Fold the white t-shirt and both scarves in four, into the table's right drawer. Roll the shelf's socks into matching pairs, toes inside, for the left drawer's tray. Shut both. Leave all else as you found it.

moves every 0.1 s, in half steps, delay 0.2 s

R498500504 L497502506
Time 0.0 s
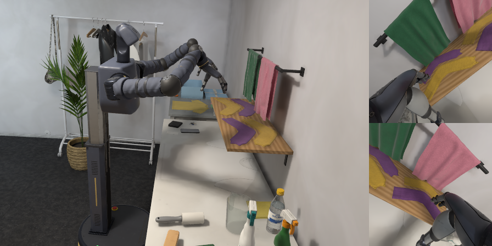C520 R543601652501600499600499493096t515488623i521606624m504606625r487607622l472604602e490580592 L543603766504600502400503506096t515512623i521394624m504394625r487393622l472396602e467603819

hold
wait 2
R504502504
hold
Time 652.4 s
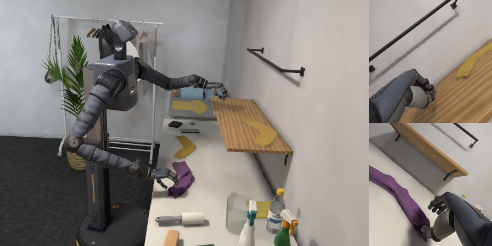C520 R494718607553584510583446517044t515518624i521576625m504576625r487577622l473579610e379655590 L570630722559580488422561516000t514457623i522448626m504450625r487449622l473447609e480634803

R510458505500500502500t500504500m500496500r500496500l500497500
R518456506t501510499i500495500m500497500l499497500
R528452505t500500501i500498500m500498500r500497500l499498500
R536448505t500505499i500498500m500499500r500496500l500496500
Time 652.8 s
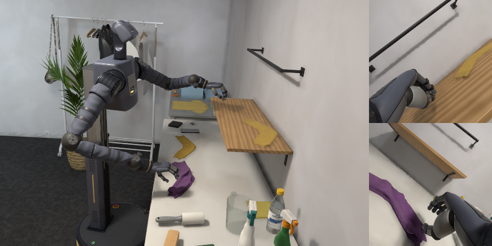C520 R495709607551585510584448517034t515524624i521573625m504573625r487574622l473576610e381649582 L570630722559580488422561516000t514457623i522448626m504450625r487449622l473447609e480634803

R541444508t501512497i500493499m500495499r500495500l500495500
R547440509t499500500i500496500m500496500
R554438507t499500501i500497500m500496500r500495500l500495500
R558434508t499496502i500498501m500497501
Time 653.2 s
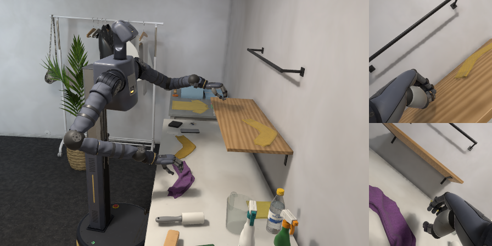C520 R503697607551585510584448517021t516533623i521568625m504570625r487569622l472571610e391642572 L570630722559580488422560516000t514457623i522448626m504450625r487449622l473447609e480634803

R546448506m500496501
R525476506t501506498i500497499m500499499
Rt500499500i500499500m500498500
R502500504t500499500
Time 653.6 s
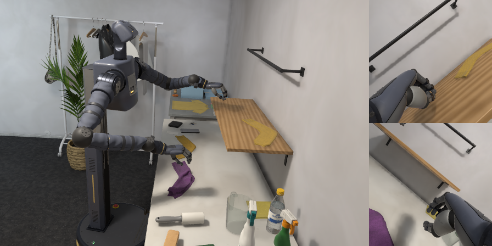C520 R512685608551586510584448517021t515529624i521565626m504566626r487565622l473568610e400636566 L570630722559580488422560516000t514457623i522448626m504450625r487449622l473447609e480634803

hold
Lt500497499
hold
R506502505
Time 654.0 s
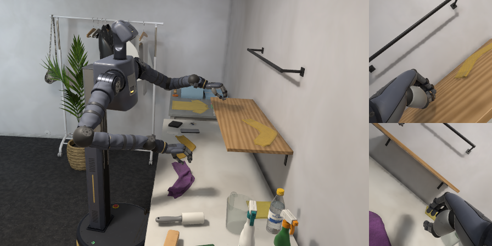C520 R512685608551585510584448517020t515530624i521565625m504565625r487565622l473567610e400636566 L570630722559580488422561516000t514457623i522448626m504450625r487449622l473447609e480634803

R508502505 Li499503499
hold
hold
hold
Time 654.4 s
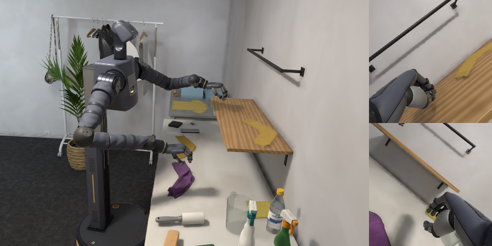C520 R513685608551585510584448517020t515530624i521565625m504565625r487565622l473567610e401636566 L570630722559580488422560516000t514457623i522448626m504450625r487449622l473447609e480634803

R516458506500500498500t500502500i500498500m500499500r500498500l500498500 L502506502
R529414507501500494500t501510498i500494499m500497499r500496500l500496500 L502506498
R539398508501500494500t500501500i500499500m500499500 L503506494
R544404506502502496500t501510497i500494498m500496499r500496500l500496500 L505506492
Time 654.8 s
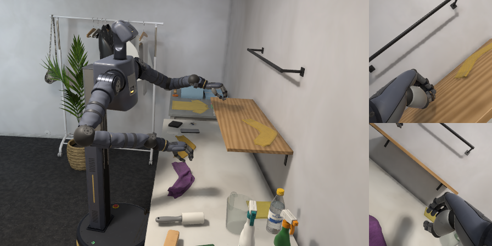C520 R515676608553584511582446517016t515532624i521562625m504564625r487563622l473566610e403632564 L570630721559580488422560516000t514457623i521448626m504450625r487449622l473447609e480634802

R546410504502502496500t499499501i500498500m500497500 L505506490
R548418505501500494500t500502500m500499500r500496500l500496500e518448482 L505506486
R550428505501500494500t501510497i500494499m500498499e517456486 L508508485
R554436503t500501501i500497501m500496501r500495500l500494500e519462488 L508508485
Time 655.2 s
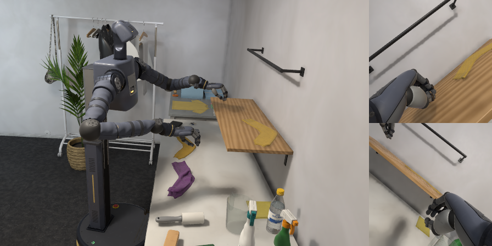C520 R524656608555582511581443517009t515536623i521559625m504560625r487559622l473562610e412624560 L570631718559580488422560516000t514457623i521448626m504450625r487449622l473447609e482636799

R558446506502500496500t499500502i500497501r500495500l500494500 L508510483
R560454506501500494500t499497503i500498501m500496501r500495500l500494500 L510510481
R562466506t500502501i500495500m500494500r500496500 L512508479
R568474507500502496500t500505500m500494500 L512508477
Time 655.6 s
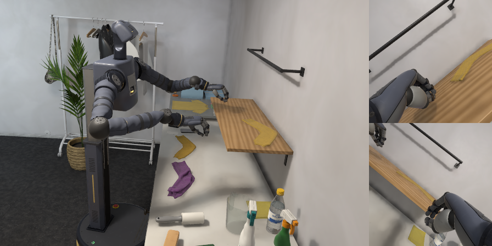C520 R535643609558581512579441517003t515538625i521555626m504556626r487553622l472555610e422623561 L572632713559580488422560516000t514457623i521448626m504450625r487449622l473447609e485637795

R575478509t501509497i500495498m500497499 L517510471
R585482510500500500500t502521491i499488495m500495497 L523514466
R591484511t503524489i499486494m500494496 L530516461
R593490511t502514495i499490497m500497499 L534516459e544504418
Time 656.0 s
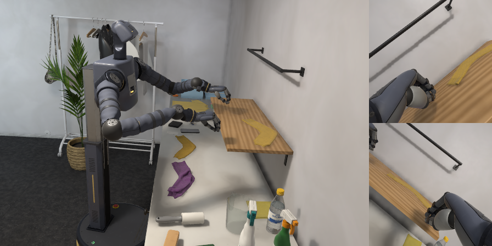C520 R551637609559580512578440516000t515544624i521552625m504551625r487551622l473553610e437625565 L575633707559580488422560516000t514457623i521448626m504450625r487449622l473447609e489639788

R589494511t501503499i499495498m501500500 L534516463
R583498510t501500500i498497499 L533514467
R579502512t500501499 L537516467
R577508512 L543516468
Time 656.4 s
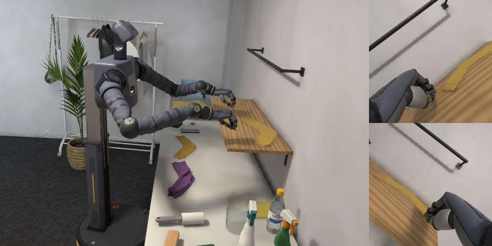C520 R571635610559580512578440516000t514544624i522552626m504551625r487551622l473553610e453624573 L582635698559580488422560516000t514457623i521448626m504450625r487449622l473447609e494640779

R577514512500498500500 L551518469
R579518512 L555518467
R577518510 L557518467
R571518511 L557518471e533478413
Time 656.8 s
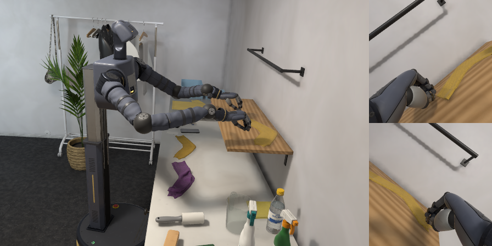C520 R588637611559580513578440517000t514543623i522552626m505551625r487551622l473553610e467620582 L592638690559580488422560516000t514457623i521448626m504450625r487449622l473447609e498639768

R564518508i500497499 L553518475e528474416
R556518507 L548516479e524476418
R546520506 L540518482e518480423
R531524507 L531520487
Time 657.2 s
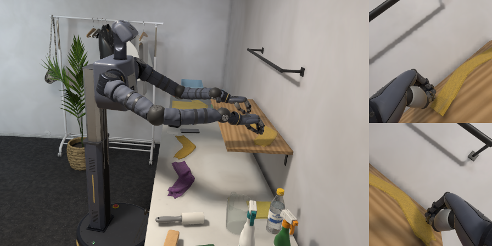C520 R604640611559580513578440517000t514543623i522552626m505551625r487551622l473553610e479615595 L604641683559580488422560516000t514457623i521448626m504450625r487449622l473447609e503635757

R515524508 L519518494i500502499
R501524506 L506520501
R495522506 L500524502
R493522507 L500526504
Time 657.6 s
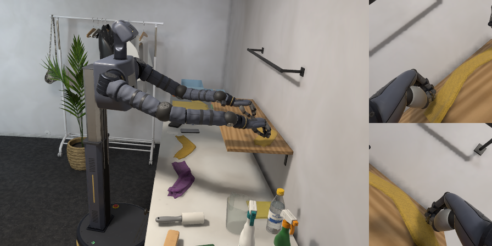C520 R609645611559580513578440517000t514543623i522552626m505551625r487551622l473553610e485616606 L608645681559580488422560516000t514457623i522448625m504450625r487449622l473447609e504634752

R493522507 L500526504
R493522505 L502522504
R493514505 L502514504
R493506505t501508497i499494498m500498499r500496500l500496500 L500508504t501491497i499506498m500502499r500505500l500504500
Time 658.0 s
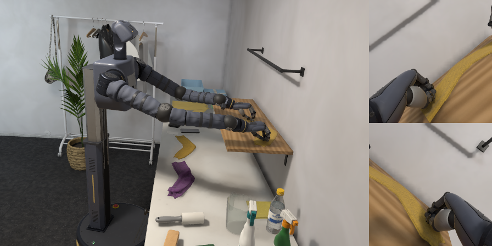C520 R609650611559580513578440517000t514543623i522552626m505551625r487551622l473553610e485619609 L608650681559580488422560516000t514457623i522448625m504450625r487449622l473447609e503636751

Rt503520492i498487495m500495498 Lt503479491i499513495m500505497
R493504505t505531484i497481491m500491496 L500508502t504468483i498519491m500508495
R487502505t505530483i497480490 L494506501t505469483i497519491
R481498506500500502500t505529484 L488504503500500502500t505471484i496519491
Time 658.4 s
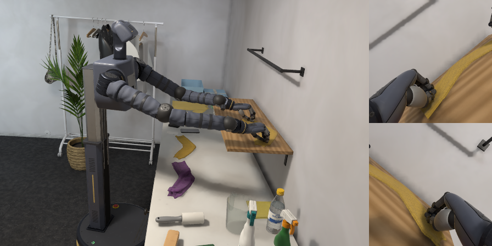C520 R609650611559580513578440517000t514547622i522551626m504551625r487547622l473549610e485619609 L608650681559580488422560516000t514452622i523448625m504450625r487453622l472450609e502636751

R473496505500500504500 L480500504
R465498509t506527485 L472500503500500504500i497519491
R457498510500500504500e454500417 L468502503
R453500511e450494417 L464504502t506476486
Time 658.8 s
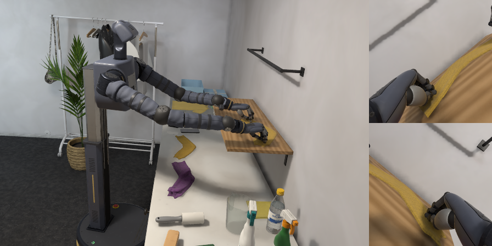C520 R605650610558580512579441517000t513549622i522551625m503551625r487547622l473549610e481620601 L604650681558581488421559516000t513448621i522451625m503449625r487454622l473451609e501638754

R449500511502500504500 L460504502500500502500
R444502515 L457502504502500504500e497506486
R440504514500500504500 L453504504e497506486
R441504512e440510436 L451504503500500502500e496510483
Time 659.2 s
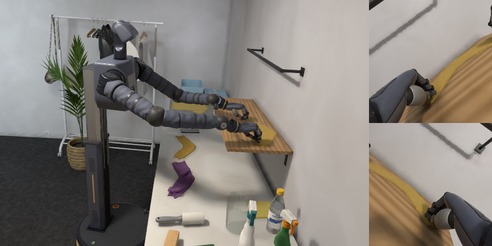C520 R597650610556582513580442517000t513549622i522551625m503551625r487547622l473549610e474618589 L595650681557582489420558516000t513448621i522451625m502449625r487454622l473451609e499641758

R443504511498500504500e442506440 L450504501500500502500
R445504511 L449502503500500504500
R445504511 L449504503
R447502509500500502500 L453504504
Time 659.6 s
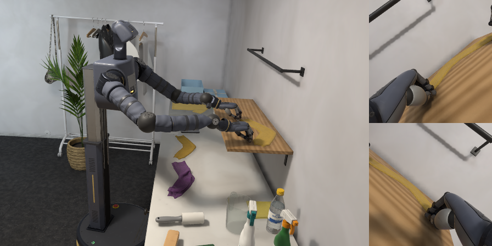C520 R585651610555583511581444517000t513549622i522551625m503551625r487547622l473549610e465623581 L584650681555582489419557517000t513448621i522451625m502449625r487454622l473451609e496645763

R451502509500500504500t505520490i498485493m501493496r500504500l500504500 L453504504502500502500
R455502508 L456504502502500504500t505482490i498514494m502508497r500496500l500496500
R457504508498498504500t504514492i500488495m501495497 L460504502t503489494i499509497m502505498
R461504506t504508496i503491497m501497499 L466504503500500504500t502497498i500505499m501503499l500497500e505502468
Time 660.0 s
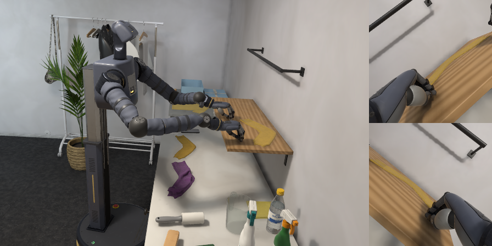C520 R575650610554583511582445516000t511549622i518553626m503551625r487550622l473552610e457626576 L574650681554583489418555517000t513448621i521450625m503449625r487453622l473450609e492648765

R467506507t503502498i503494499m501499500 L470504503t501505500i502501500m501501500r500498500e507500467
R471504507500500504500t501496500i499499500m500500501 L474504503t500506500i501499500
R479504508i499499500 L482506504500500504500m500500501
R485504507t500498500 L488504503t499503500m499500500
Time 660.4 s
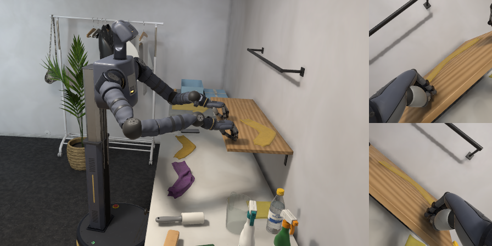C520 R568650610552584511583446517000t513547622i523551626m503552626r487551622l473553610e451626572 L567650681553584489418554517000t513452621i523450626m504449625r487449622l473447609e491649767

R491506507500498502500
R497504508i500499500 Li501497501m499499500
R499498506t501498500i501501500m500501499r500501500l500501500 L500500504t499504501i502495502m500497501r500499500l500499500
R499494508t501494501i501505501m500504500r500504500l500504500 L500494504t499509501i502492502m500494501r500496500l500496500
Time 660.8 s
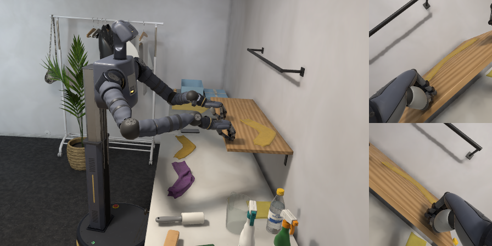C520 R566650610552585511583447517000t513544622i522551626m503551626r487551622l473553610e450626571 L565650680552585489417553517000t513453620i523452625m503450625r487449622l473447609e490650767

R497484508500500498500t501490501i502510502m500506500r500507500l500505500 L500484504500500498500t499514502i502489503m499491502r500493500l500494500
R497478508t501492501i500509501m501505500l500505500 L500478502500500496500i500492502m500494501l500494500
R495480508500500496500t500492501i500511501m501506500r500507500l500506500 L500478504498498496500t500509501i500492501m500493500r500493500l500493500
R493486507501500494500t500496501i499507500m501504500r500504500 L496484504499498494500i499496499m501495499r500495500l500494500
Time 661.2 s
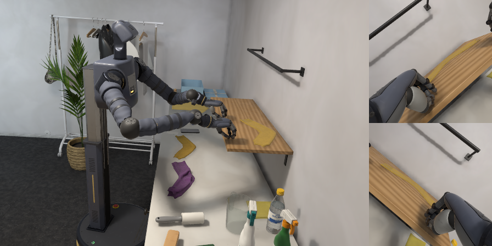C520 R566646610553584511583446517004t514536623i523554627m503557626r487557622l473558610e450625571 L564647680553584489418554517008t512465622i525441628m502442627r487443622l473442609e491649767

R484492502501498490500t501493501i500512500m500508500r500508500l500507500 L485490505497500490500t501506501i499494499m501492500r500492500l500492500
R472496499501498486500t501498501i500507499m500502500r500502500l500503500 L473496505497500486500t502502501i498497498m501497500r500497500l500497500
R460500496504500484500t501491500i500512498m500509500r500509500l500508500 L461498506498500484500t502508501i498491499m501492500r500491500l500492500
R452500495504500484500t500499500i499503499m500501500r500501500l500502500 L453500507495500485500t501503501i498497499m500497500r500497500l500497500e492518475
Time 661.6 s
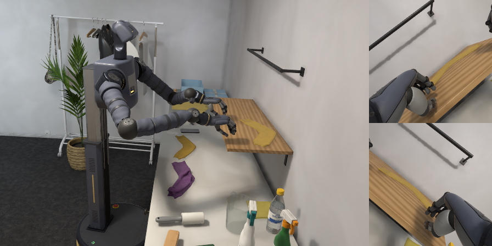C520 R563643610559580512578440516018t514530624i522562627m504563626r487564622l473565610e445627569 L562643681559580488422560516021t513471623i523436627m503435626r487436622l473434609e490650768

R452500495502500484500t501492500i499509499m500509500r500509500l500509500 L455502508495500485500t501510500i499490499m500490499r500490500l500489500e492516475
R458502496501498486500t501498500i499502499m500502499r500503500l500504500 L461506508498500484500t501503500i499497499m500497499r500497500l500497500
R470508501503498486500t501490500i500510499m500511499r500511500l500512500 L471510507498500484500t501510500i499490499m501490499r500490500l500490500
R480514502504500484500t500497500i500502500m500503500r500502500l500503499 L479514506497500486500t501503501i500497500m501497500r500497500l500497500
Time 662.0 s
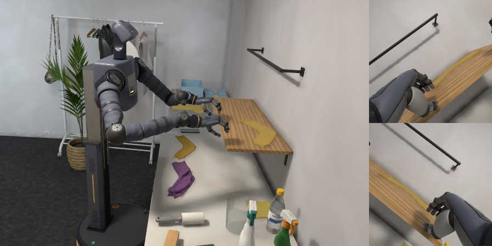C520 R553642607568572514571431515031t515524624i521570625m504570625r487571622l473572610e433632567 L552642681568572486430570514036t514479624i521428626m503428625r487428622l473425610e485654772

R486524503504500484500t500490500i500510500m500510500r500509500l500510499 L485524505497500486500t501510501i500490500m500490500r500489500l500490500
R490532501503500486500t500497500i500503500m500503500r500503500l500503500 L489532505495500485500t500503500i500497500m500497500r500497500l500497500
R494542501503500486500t500489500i500511500m500511500r500511500l499511500 L493542505495500485500t500510500i500490500m500490500r500490500l500490499
R496544502503500486500t500490500i500509500m500509500r500510500l500509500 L495544506497500488500
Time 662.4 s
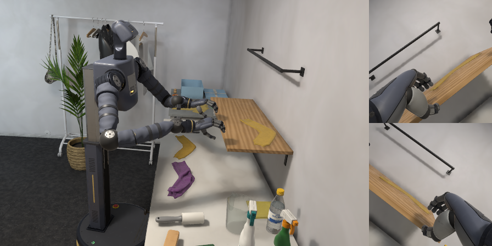C520 R549646607576563516562423513047t515516624i521578625m504578625r487578622l473581609e426642571 L548646681576563485438577513052t515486625i521420626m504420625r487419622l473417610e479657775

R498532502 L497532506499500492500
Rt500496500
hold
hold
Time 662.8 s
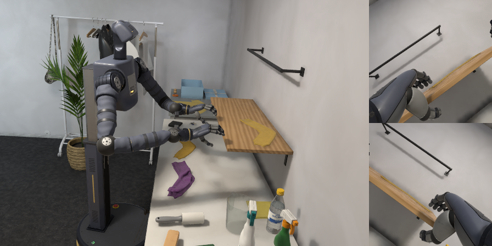C520 R548651607580558517557419512065t515507624i521587625m504587625r487588622l473590609e422650576 L548651682580558484443582512065t515493624i521413626m504413625r487413622l473410609e475660776

L502504504
hold
R499502506
hold
R500504504
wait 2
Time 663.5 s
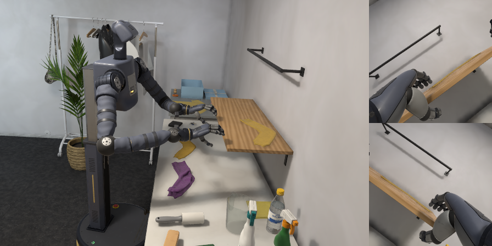C520 R548651607579558517557419512066t515506624i521587625m504587625r487588622l473590609e422650576 L548651682580558484443581512065t515493624i521413626m504413625r487413622l473410609e475660776

hold
R503484506497500506500t500502500i500499500r500494500l500494500 L504486502501500506500t500495500i500504500m500505500r500505500l500505500e529498455
R507466509497500514500t500510500i500495500m500498500r500493500l500493500 L508468503503500514500t500494500i500508500m500509500r500509500l500506500
R511460507496500516500t500504500i500497500m500497500r500498500l499498500 L512462501502500516500i500510500m500506500r500505500l500506500
R513468507496500516500t500508500i500489500m500488500r500493500l499493500 L514468501502500516500t500492500m500507500r500507500l499508500
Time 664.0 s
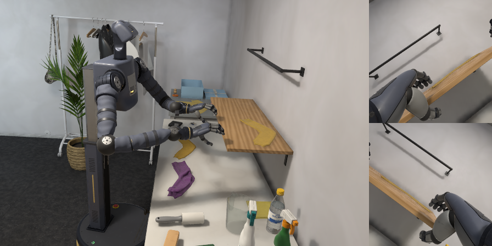C520 R549648607577562516561422513063t515509624i521586625m504587625r487584622l473585609e425645573 L548648682577562485439578513058t515490624i521417626m504417625r487417622l473415609e478658775

R519476510496500516500t500510500i500488500m500488500r500490500l500495500 L520476502502500516500t500490500i500505500m500505500r500505500
R527482511496500516500t500511500i500488500m500488500r500488500l500488500 L528484503503500514500t500489500i500506500m500509500r500509500l500509500
R545488510497500514500t500510500i500495500m500493500r500494500l500490500 L548488503503500512500t500490500i500506500m500505500r500505500
R563490512497500512500t500509500i500495500m500492500r500494500e543446490 L566490502501500512500t500494500i500509500m500508500r500508500l500509500e548472440
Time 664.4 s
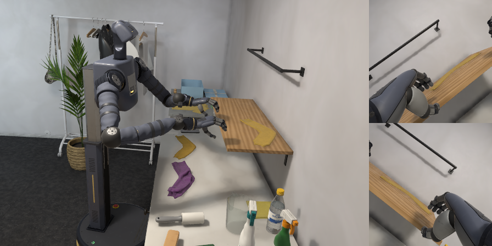C520 R552642608569571514569429515039t515520624i521573625m504574625r487574622l473578609e433633567 L552642681569571486431571514040t515480624i521425626m504425625r487425622l472423609e484655772

R579494516499500512500t500508500i500495500m500495500r500494500l500495500e554448499 L580494500501500512500i500506500m500505500l500505500e552466439
R587496516499500512500i500491500m500492500r500490500l500495500e560448508 L588496501501500510500t500493500i500509500m500508500r500509500l500508500e551464435
R585498514497500512500t500504500i500495500m500495500r500494499l500495500 L586498500501500510500t500496500r500506500e547466432
R579498514497500510500t500504500i500494500m500495500r500494499l500495500 L580498502501500510500t500495500i500506500m500505500r500506500l500505500e543466434
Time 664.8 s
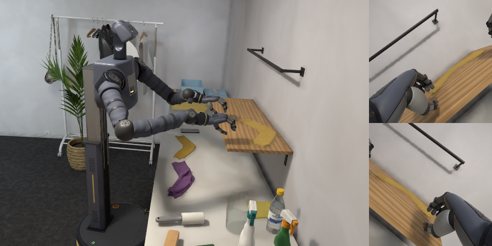C520 R568640610562577513575436515022t515529624i521566626m504566625r487566622l472569609e449625571 L567640680563577487425564515025t515473625i521434626m504433625r487433622l473432609e492648768

R575504513497500506500t500504500i500494500m500495500r500495500l500494500 L576502503501500506500t500496500i500505500m500505500r500505500l500505500e538468435
R575508513498498504500t500504500m500495500l500494500 L574506503500500504500t500495500i500505500m500505500r500505500l500505500e532470437
R577512514498498504500t500502499i500498499m500499499r500497500 L576512503500500502500t500495500m500505500e530470435
R577510510t501511497i500494498m500497499r500497500l500497500e551460537 L578514506500500502500t500495499i500504499m500501500r500503500l500503500
